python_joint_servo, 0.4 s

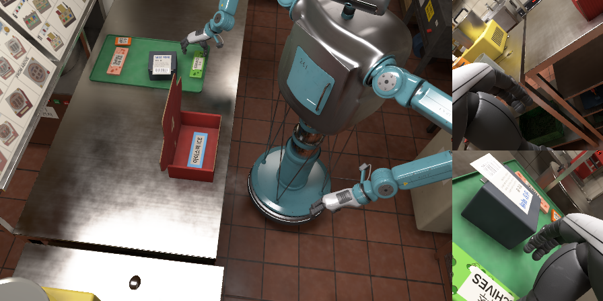R joints 47 99 -90 128 10 -57 110, 305 -512 925, 3 -11 -99, 77 -64 9, 72, tips 15 3 124, 21 90 125, 4 91 126. L joints 38 105 -69 128 49 -13 35, 355 392 992, 13 -5 -99, -93 34 -14, 60, tips 15 -9 125, 21 -84 125, 4 -85 125. Torso joints 385. Base. Camera 934 610 2115, -33 -43 -84, -84 55 4
right.servo_j([0.823, 1.731, -1.570, 2.226, 0.176, -0.995, 1.921])
right.gripper.move(0.072)
right.move_thumb(0.015, 0.003, 0.124)
right.move_index(0.021, 0.090, 0.125)
right.move_middle(0.004, 0.091, 0.126)
left.servo_j([0.657, 1.825, -1.197, 2.227, 0.850, -0.221, 0.617])
left.gripper.move(0.060)
left.move_thumb(0.015, -0.009, 0.125)
left.move_index(0.021, -0.084, 0.125)
left.move_middle(0.004, -0.085, 0.125)
torso.move(0.385)
base.move(0.000, 0.000, 0.000)

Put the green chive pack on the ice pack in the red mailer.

right.servo_j([0.769, 1.634, -1.671, 2.119, -0.075, -0.956, 2.161])
